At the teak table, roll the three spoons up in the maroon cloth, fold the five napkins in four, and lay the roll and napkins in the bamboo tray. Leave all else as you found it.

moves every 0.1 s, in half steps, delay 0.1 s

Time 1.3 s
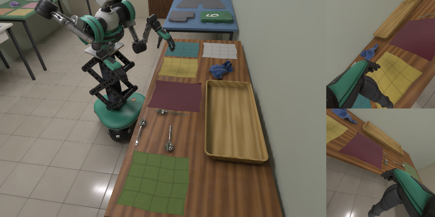C542 R424689542499600500589501454096t515488623i521606624m504606625r487607622l472604602e335592571 L497686631500600500411500546096t515512623i521394624m504394625r487393622l472396602e444706680

hold
R500494500e488506495 L500492500
R498480501e473510487 L498478501e496480500
R498462501499500498500e462506479 L498460501499500498500e492460502
R498446501e460496480 L496446502e490446503
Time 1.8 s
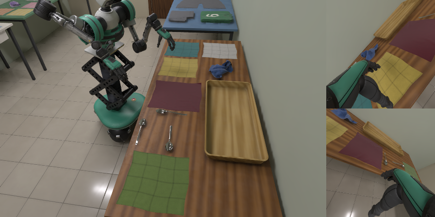C542 R424687542499600500589501454096t515488623i521606624m504606625r487607622l472604602e333594570 L497684631500600500411500546096t515512623i521394624m504394625r487393622l472396602e444704680

R498440501e467490481 L498442501e494442501
R500446500e476486483 L498446501e494444501
R501456502e482484482 L502456499e491448505
R501458502e486482482 L502460499e489450506
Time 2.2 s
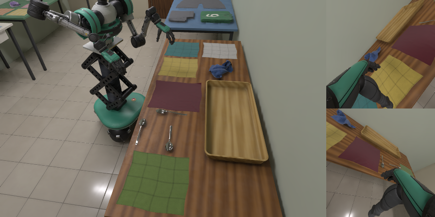C542 R423675543500600499589500454096t515488623i521606624m504606625r487607622l472604602e326592567 L497672631501600499411501546096t515512623i521394624m504394625r487393622l472396602e443693680

R500456500e487482484 L500458500e489450506
R500456500e487482484 L498458501e491450505
R500462500e491484482 L500462500e490452507
R502472499501500502500e494488480 L503472501e486456512
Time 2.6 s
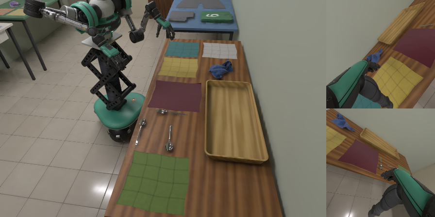C542 R423667543500600499589500454096t515488623i521606624m504606625r487607622l472604602e323588564 L497664631501600499411501546096t515512623i521394624m504394625r487393622l472396602e441683681

Re496498484 L503488501501500502500e489474508
hold
hold
hold
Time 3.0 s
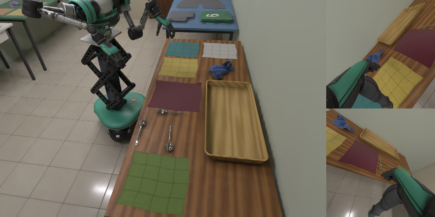C542 R424665542499600500589501454096t515488623i521606624m504606625r487607622l472604602e323587560 L497662631500600500411500546096t515512623i521394624m504394625r487393622l472396602e439677683

hold
hold
B500499500
B502494502
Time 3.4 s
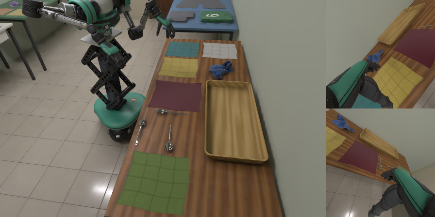C542 R424664542499600500589501454096t515488623i521606624m504606625r487607622l472604602e323587561 L497662631500600500411500546096t515512623i521394624m504394625r487393622l472396602e439677683

B506486506
B510477509
B513468512
L500500491 B516460515
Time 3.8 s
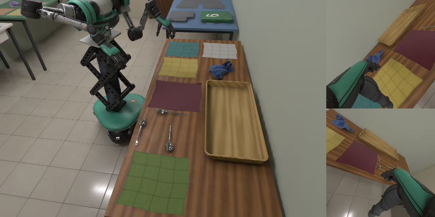C542 R425664537499600499590500456096t515488623i521606624m504606625r487607622l472604602e324587555 L498661627500600499410500544096t515512623i521394624m504394625r487393622l472396602e438677678

B519453519
B521447521
B524441523
B526437525
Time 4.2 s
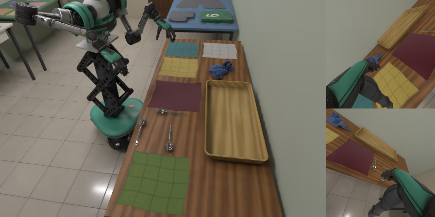C542 R430664518499600500592501461096t515488623i521606624m504606625r487607622l472604602e328587533 L498661612500600500408500539096t515512623i521394624m504394625r487393622l472396602e436677662

B528434526
B529431527
B530429527
B529430528
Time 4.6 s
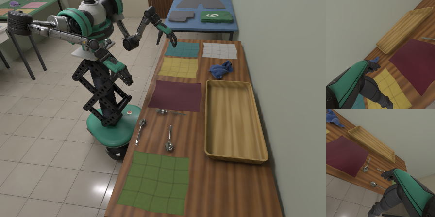C542 R439664493499600500595501468096t515488623i521606624m504606625r487607622l472604602e336587501 L500661591500600500405500533096t515512623i521394624m504394625r487393622l472396602e435677637

B528431527
B527434526
B526437525
B524442523
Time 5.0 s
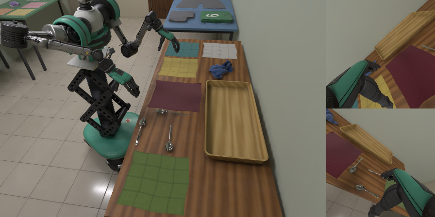C542 R450664469499600500597501475096t515488623i521606624m504606625r487607622l472604602e346587468 L503661571500600500403500525096t515512623i521394624m504394625r487393622l472396602e435677612

B522446521
B519453518
B516461516
B513469512
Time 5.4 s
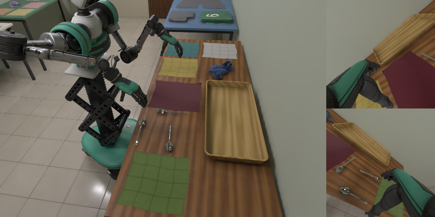C542 R460665450499600500598501480096t515488623i521606624m504606625r487607622l472604602e357587443 L507662555500600500402500520096t515512623i521394624m504394625r487393622l472396602e436677592

B509477509
B505486505
hold
hold
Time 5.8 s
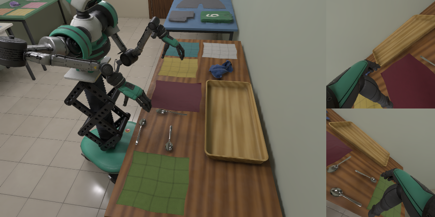C542 R464665443499600500598501482096t515488623i521606624m504606625r487607622l472604602e362587432 L509662549500600500402500518096t515512623i521394624m504394625r487393622l472396602e437677583

hold
hold
hold
R500506500t500501500i500499500m500499500r500499500l500499500
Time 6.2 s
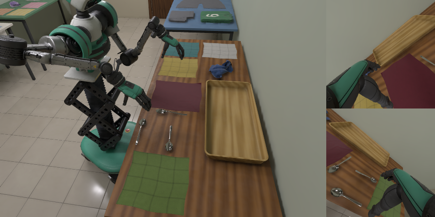C542 R464664444499600500598501482096t515488623i521606624m504606625r487607622l472604602e362587432 L508661550500600500402500518096t515512623i521394624m504394625r487393622l472396602e438677582

R500512504t500505501i500498501r500495500l500496502
R498524510t500520504i500490503m500494501l500497502
R498534513t500506501i500494501m500495500
R498546517i500495500r500496500
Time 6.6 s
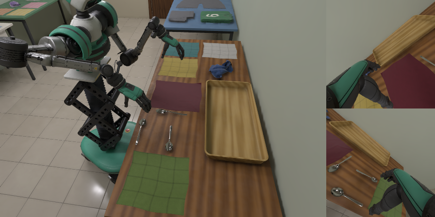C542 R464668445499600500598501482088t515499626i521600626m504603626r488602622l472602604e363588431 L508661550500600500402500518096t515512623i521394624m504394625r487393622l472396602e438677582

R498554517t500497499i500501499m500496500r500495500l500497501
R497562520500498500500t500500499i500504498m500496500r500495500l500497502
R496566522t500503500i500502498m500495500r500495500
R495570525t500503500i500498498m500496500r500496500l500496502
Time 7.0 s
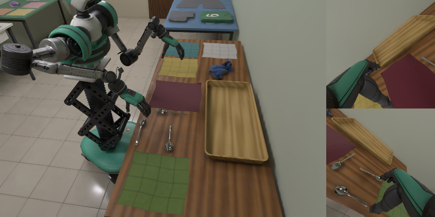C542 R463679449499600500599501483083t515498625i521595627m504598626r488597622l472599605e366594428 L508661550500600500402500518096t515512623i521394624m504394625r487393622l472396602e438677582

R497570524t500504500i500508498m500495500r500495500l501494503
R496570522t500504500m500495500r500496500l501498501
R496568522m500495500r500495500l500498501
R496562522t500503500m500495500r500496500l500496501
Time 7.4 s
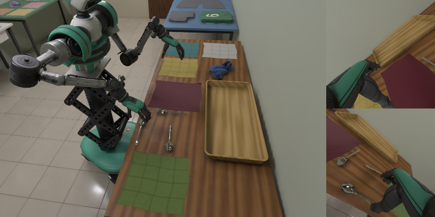C542 R462693453499600500599501483080t515503625i521603625m504592625r488591622l473594607e370604425 L508661550500600500402500518096t515512623i521394624m504394625r487393622l472396602e438677582

R497558520500498500500t500503500m500495500r500495500
R498550517t500503500m500495500r500496500
R498542514t500503500m500495500r500495500l500494501
R498530510t500503500m500495500r500496500
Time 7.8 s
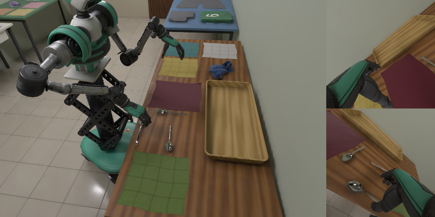C542 R462704457499600500599501484073t515506625i521603625m504586626r488586622l472590609e373614423 L508661550500600500402500518096t515512623i521394624m504394625r487393622l472396602e438677582

R498518505t500503500
R499508503t500503500
Rt500503500
Rt500501500i500501500r500504500l500501500
